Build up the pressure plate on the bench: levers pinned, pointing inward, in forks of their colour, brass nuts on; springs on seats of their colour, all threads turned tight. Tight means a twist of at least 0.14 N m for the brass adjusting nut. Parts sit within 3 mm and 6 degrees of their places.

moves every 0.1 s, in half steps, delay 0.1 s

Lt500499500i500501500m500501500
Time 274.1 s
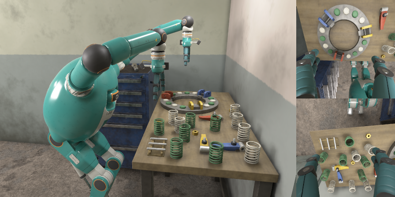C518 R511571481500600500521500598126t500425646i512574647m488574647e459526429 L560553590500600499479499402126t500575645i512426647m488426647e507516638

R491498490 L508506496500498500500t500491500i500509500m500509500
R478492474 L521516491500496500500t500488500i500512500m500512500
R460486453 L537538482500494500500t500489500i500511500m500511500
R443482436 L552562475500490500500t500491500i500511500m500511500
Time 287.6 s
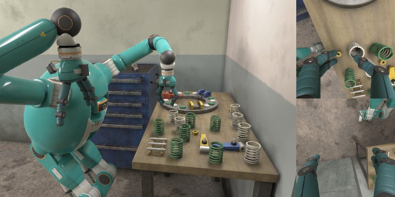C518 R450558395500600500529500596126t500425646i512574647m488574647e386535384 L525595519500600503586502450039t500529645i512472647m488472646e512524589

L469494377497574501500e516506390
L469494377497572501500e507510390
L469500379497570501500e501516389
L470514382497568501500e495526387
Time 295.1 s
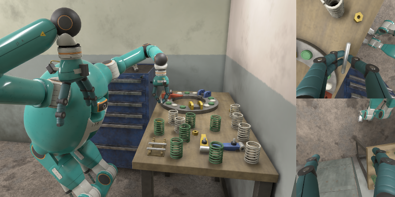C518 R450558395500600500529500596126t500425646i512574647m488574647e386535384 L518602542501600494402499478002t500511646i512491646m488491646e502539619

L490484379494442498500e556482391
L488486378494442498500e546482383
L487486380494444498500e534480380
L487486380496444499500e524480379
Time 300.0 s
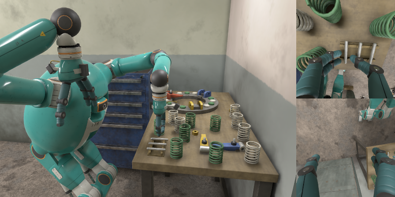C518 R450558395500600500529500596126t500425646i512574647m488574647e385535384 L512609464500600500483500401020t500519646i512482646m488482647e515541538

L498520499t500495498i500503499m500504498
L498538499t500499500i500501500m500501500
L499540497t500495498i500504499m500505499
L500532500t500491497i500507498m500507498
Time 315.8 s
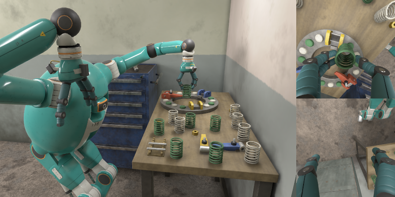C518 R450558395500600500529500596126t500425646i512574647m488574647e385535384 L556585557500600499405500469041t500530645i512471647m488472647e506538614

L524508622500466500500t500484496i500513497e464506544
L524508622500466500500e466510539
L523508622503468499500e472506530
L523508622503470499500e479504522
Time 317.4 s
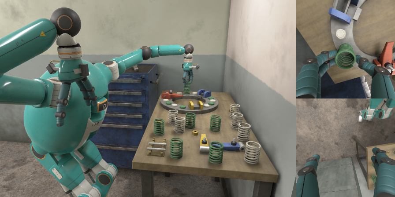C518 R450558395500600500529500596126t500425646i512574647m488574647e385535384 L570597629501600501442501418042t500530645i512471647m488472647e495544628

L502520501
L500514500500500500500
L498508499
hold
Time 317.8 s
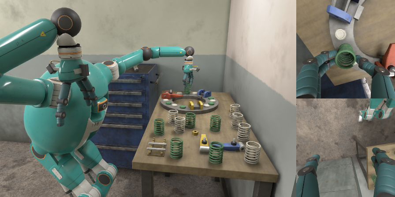C518 R450558395500600500529500596126t500425646i512574647m488574647e385535384 L570601629500600501442501418042t500530645i512471647m488472647e496545627

hold
hold
L500502500t500492499i500507499m500506499
Lt500501500i500501500m500501500
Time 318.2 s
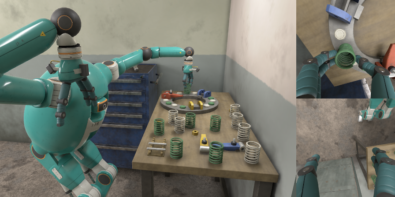C518 R450558395500600500529500596126t500425646i512574647m488574647e385535384 L570601629500600501442501418042t500530645i512471647m488472647e495545628

Lt500502500i500498500m500498500
L500500500t500503500i500497500m500497500
L500496500t500503500i500496500m500496500
L500490500t500505500i500494500m500493500
L500476500
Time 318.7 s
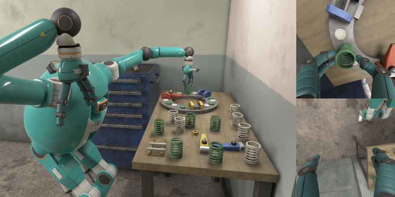C518 R450558395500600500529500596126t500425646i512574647m488574647e385535384 L570601629500600501442501418047t500533645i512468647m488470647e495545627

L500462496500498500500i500497500m500496500
L492448469500488500500
L483442438500478500500
L472456408500468500500
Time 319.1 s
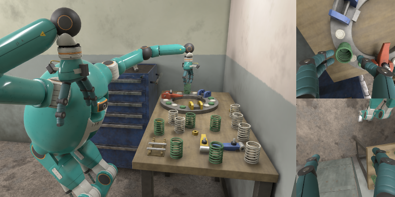C518 R450558395500600500529500596126t500425646i512574647m488574647e385535384 L569593626500600501445501416056t500537645i512464647m488464647e495543627

L467478389500462500500e490484503
L465492382500460500500e496488499
L466496380498456499500e505490491
L464500380498454499500
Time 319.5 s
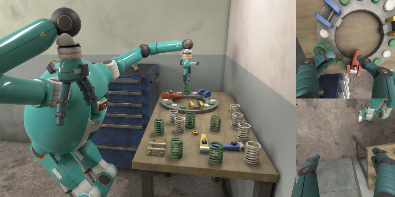C518 R450558395500600500529500596126t500425646i512574647m488574647e385535384 L563587604500600501469501405057t500538645i512464647m488464647e493540628

L464498380498454499500
L464500380497452501500
L465500382497450501500
L465500382500450500500e536488456
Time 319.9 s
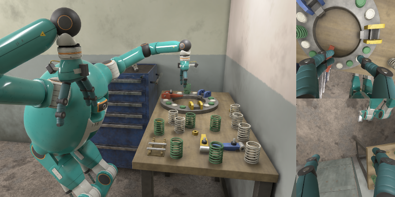C518 R450558395500600500529500596126t500425646i512574647m488574647e386535384 L555587578500600501503501400057t500538645i512464647m488464647e497539623

L466500380500450500500e539486448
L464500380498448499500e539486442
L465500382498448499500e539488436
L465500382497450501500e538486429
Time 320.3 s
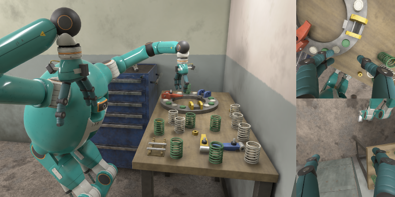C518 R450558395500600500529500596126t500425646i512574647m488574647e385535384 L547587552500600501539501408057t500538645i512464647m488464647e506536612

L464498380497450501500e535486423
L463500382500450500500e532484414
L465500382500452500500e529486406
L465500382498454499500e521484403
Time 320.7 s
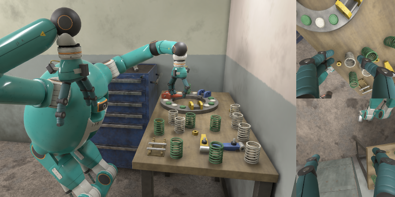C518 R450558395500600500529500596126t500425646i512574647m488574647e385535384 L540587526500600501570501428057t500538645i512464647m488464647e514533595

L466500380498454499500
L464500380498456499500
L465502382500458500500
L467504394500464500500
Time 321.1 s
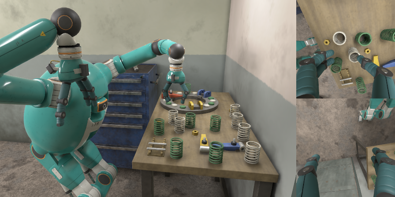C518 R450558395500600500529500596126t500425646i512574647m488574647e385535384 L532587500500600500590500456057t500538645i512464647m488464647e517530573

L472508408498470499500
L480512433498478499500
L488514459498486499500
L494510481
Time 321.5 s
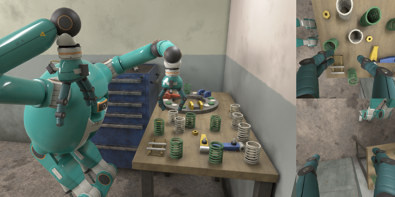C518 R450558395500600500529500596126t500425646i512574647m488574647e385535384 L526588480500600500597500477057t500538645i512464647m488464647e516530553

hold
L500500500500500500500
hold
B501500500
B508499500
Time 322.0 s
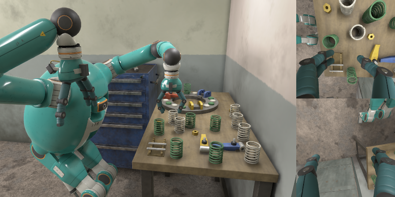C518 R450558395500600500529500596126t500425646i512574647m488574647e385535384 L525589477500600500598500480057t500538645i512464647m488464647e516531551

B522497500
B537495499
B549493499
B555492499
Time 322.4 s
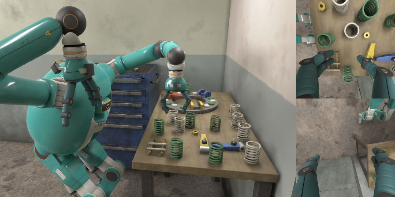C518 R457558392500600500530500596126t500425646i512574647m488574647e393535380 L532589474500600500598500480057t500538645i512464647m488464647e524531548

B555492499
B549493499
B538495499
B524497499
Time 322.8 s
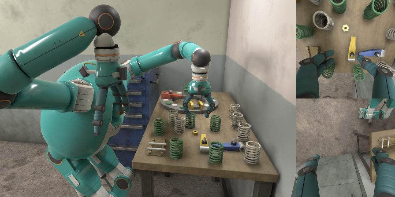C518 R479558381500600500530500595126t500425646i512574647m488574647e414535370 L554590463500600500598500480057t500538645i512464647m488464647e545531537

hold
hold
L495500502 B500500500
L497520501
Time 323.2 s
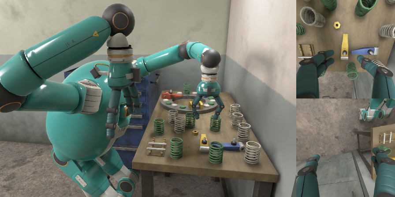C518 R485558378499600500530500595126t500425646i512574647m488574647e419535368 L560590460499600500598501480057t500538645i512464647m488464647e551531534

L501548498
L497568501
L491576501
L496566500
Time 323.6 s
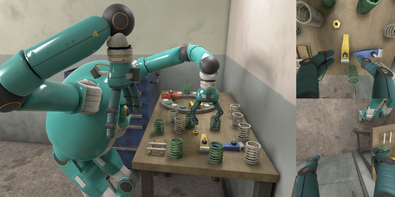C518 R485558378500600500530500595126t500425646i512574647m488574647e420535368 L560598460500600500598500480057t500538645i512464647m488464647e552535534

L500546500
L500522500498500499500
hold
hold
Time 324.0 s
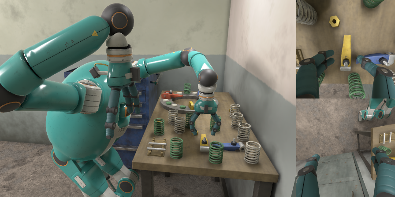C518 R485558378500600500530500595126t500425646i512574647m488574647e420535368 L559609460500600500598500480057t500538645i512464647m488464647e554540534

L502500501
hold
hold
L502510501t500495500i500505500m500505500
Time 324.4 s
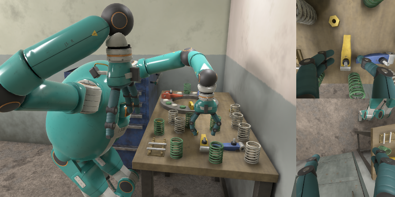C518 R484558378500600500530500595126t500425646i512574647m488574647e420535368 L559609460500600499598500480057t500538645i512464647m488464647e554540534

L503520499
L503524499502498501500t500495500i500505500m500505500
L502524501t500495500i500506500m500506500
L500524500t500495500
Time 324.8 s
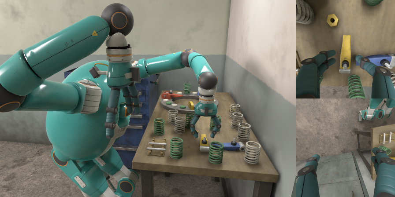C518 R484558378500600500530500595126t500425646i512574647m488574647e420535368 L560612460500600500598500480048t500533646i512468647m488468647e554542533

L498524499t500491498i500507498m500507498
L500522500t500498500i500502500m500502500
L500520500i500501500
Lt500502501
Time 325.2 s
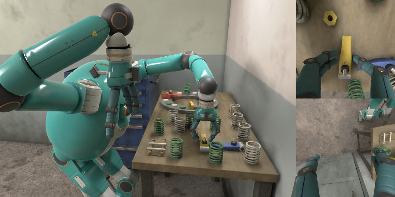C518 R484558378500600500530500595126t500425646i512574647m488574647e420535368 L560617460500600500598500480035t500526645i512474646m488474646e555544533

hold
L500500500
hold
Lt500496500i500504500m500505500
Lt500495500i500505500m500506500
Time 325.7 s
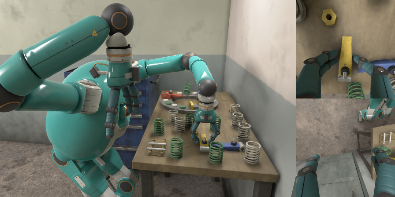C518 R484558378500600500530500595126t500425646i512574647m488574647e420535368 L560619460500600500598500480038t500528646i512473647m488473647e555545533

Lt500495500i500505500
Lt500495500i500505500m500506500
Lt500499500i500501500m500502500
Lt500487495i500509497m500511496
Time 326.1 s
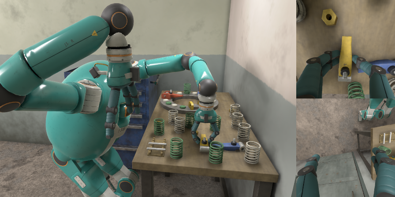C518 R484558378500600500530500595126t500425646i512574647m488574647e420535368 L560619460500600500598500480028t500524646i512479647m488478647e555545533

Lt500474489i500518493m500521492
Lt500467483i500524489m500527488
L500496500t500468483
L500476500t500467483i500525490m500528488
L500450500
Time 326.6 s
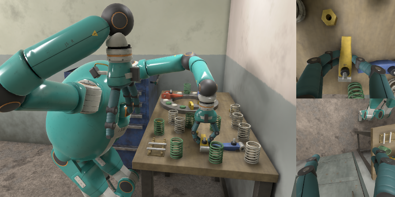C518 R484558378500600500530500595126t500425646i512574647m488574647e420535368 L560619460500600500598500481024t500521645i512481646m488479647e555545533

L501416498t500468483
L500392506e486440510
L503402542498498499500
L507432584498494499500
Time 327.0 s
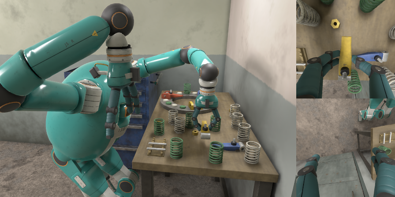C518 R484558378500600500530500595126t500425646i512574647m488574647e420535368 L560600461500600500598500480024t500521645i512481646m488479647e553537534

L511466613499490502500
L512484622497490501500
L511496624497490501500
L511500624498490499500
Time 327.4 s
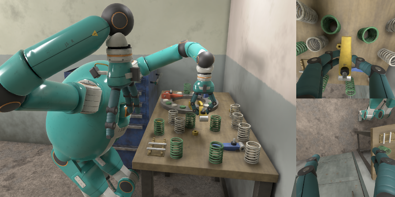C518 R485558378500600500530500595126t500425646i512574647m488574647e420535368 L562594486500600499599499487024t500521645i512481646m488479647e553531557

L512502626500490500500e469506621
L512502626499490502500e458504617
L511500624497490501500e449508613
L511500624497490501500e442514609
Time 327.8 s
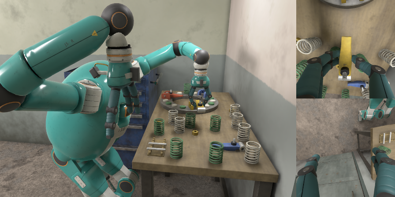C518 R485558378500600500530500595126t500425646i512574647m488574647e420535368 L565595513500600497600500495024t500521645i512481646m488479647e547532583

L510500626497490501500e434516601
L512500626498490499500
L510502626500490500500
L512502622500490500500
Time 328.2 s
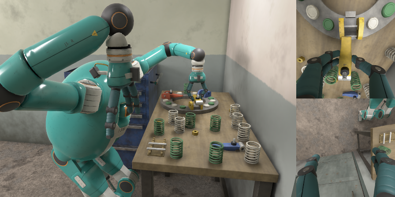C518 R485558379500600500530500595126t500425646i512574647m488574647e419535368 L567596537501600496600500501024t500521645i512481646m488479647e532536606

L511506613498490499500
L510508600498492499500
L506510570
L503512542500498500500
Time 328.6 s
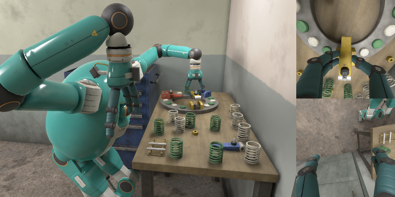C518 R484558379500600500530500595126t500425646i512574647m488574647e419535368 L569598564501600494600499509024t500521645i512481646m488479647e517540619

L504506518
L502500507
hold
Lm500529487
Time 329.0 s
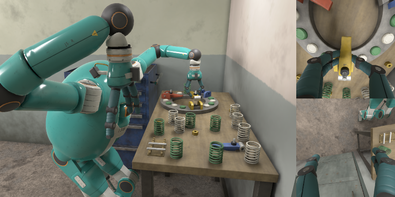C518 R484558378500600500530500595126t500425646i512574647m488574647e420535368 L570600568501600495600499509024t500521645i512481646m488479647e514540621

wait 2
L499496497
hold
L499496497
hold
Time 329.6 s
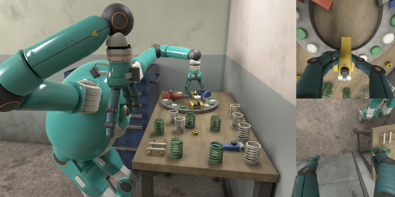C518 R484558379500600500530500595126t500425646i512574647m488574647e420535368 L569600567501600495600499509024t500521645i512481646m488479647e514540621

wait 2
L497504501499500502500
L497514503499500504500
L496524505498500506500
L497528503
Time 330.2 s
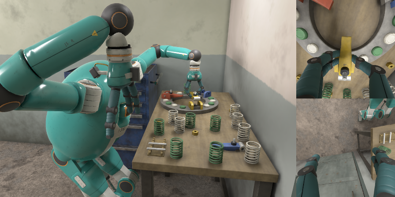C518 R484558378500600500530500595126t500425646i512574647m488574647e420535368 L569601567500600494600501509024t500521645i512481646m488479647e514541621

L497530501499502502500
L498528499
L500522500
L500512500
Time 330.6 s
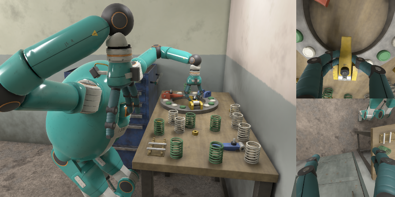C518 R484558379500600500530500595126t500425646i512574647m488574647e420535368 L569608568497600494600503508024t500521645i512481646m488479647e515541621

L500504500
hold
hold
L500502500t500483494i500513496m500516495
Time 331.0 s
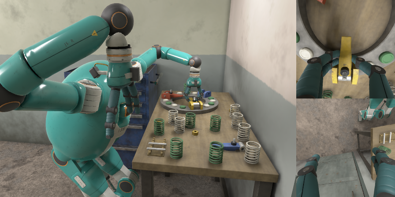C518 R484558378500600500530500595126t500425646i512574647m488574647e420535368 L569610568498600494600503508024t500521645i512481646m488479647e515541621

Lt500499500i500501500m500501500
Lt500502500i500499500m500499500
Lt500503500i500497500m500497500
L500498500t500503500i500497500m500497500
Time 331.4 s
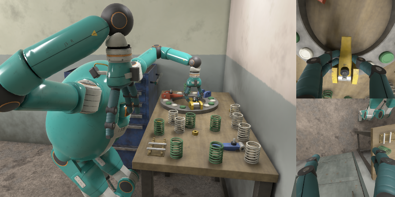C518 R484558378500600500530500595126t500425646i512574647m488574647e420535368 L569610568498600494600503508028t500523645i512479646m488477647e515541621

L500492500t500505500i500494500m500495500
L500476500t500505500
L499458497500502500500t500503500
L491432479500512500500m500499499
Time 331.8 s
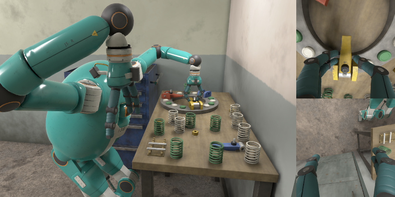C518 R484558378500600500530500595126t500425646i512574647m488574647e420535368 L569607568498600494600503508038t500528645i512474646m488472647e515541621

L480416456500526500500
L465432427502534501500
L454458401502538501500
L445482390500542500500e553478456
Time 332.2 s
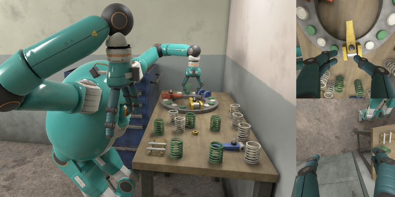C518 R484558379500600500530500595126t500425646i512574647m488574647e420535368 L563592556497600495599503488039t500529645i512473646m488472646e518539619

L444498387500544500500e556472446
L445506385501546498500
L445510385500546500500
L444508387500548500500
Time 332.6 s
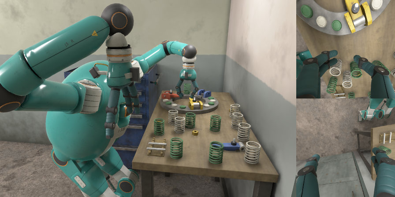C518 R484558378500600500530500595126t500425646i512574647m488574647e420535368 L551591531497600498590502456039t500529645i512473646m488472646e531534607

L444508387498548499500
L444510387498548499500e557480389
L446510388498550499500e549482382
L447508386498550499500e540486372
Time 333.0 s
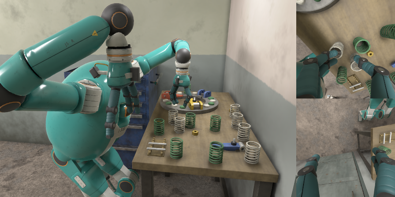C518 R484558379500600500530500595126t500425646i512574647m488574647e420535368 L539593507497600499568502427039t500529645i512473646m488472646e545530585

L444508387498548499500e529492366
L444508387499548497500e518496366
L444508387499548497500e508502366
L444510387498546499500e496508368
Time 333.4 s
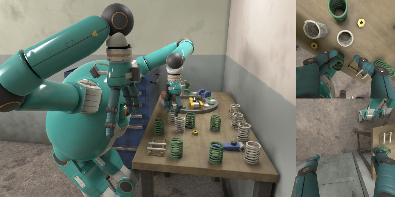C518 R484558378500600500530500595126t500425646i512574647m488574647e420535368 L527595482498600500537501407039t500529645i512473646m488472646e552528556

L444512387498544499500e485512370
L444516387498544499500e474514375
L446522392498542499500
L452534405496536499500
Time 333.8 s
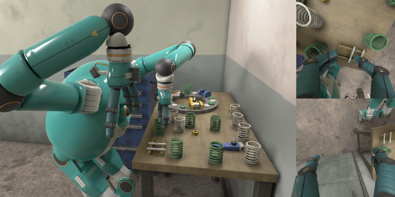C518 R484558378500600500530500595126t500425646i512574647m488574647e420535368 L515598457499600501504501400039t500529645i512473646m488472646e549530527

L461544421496530499500
L478544451498522499500
L489538477498514499500
L498522493
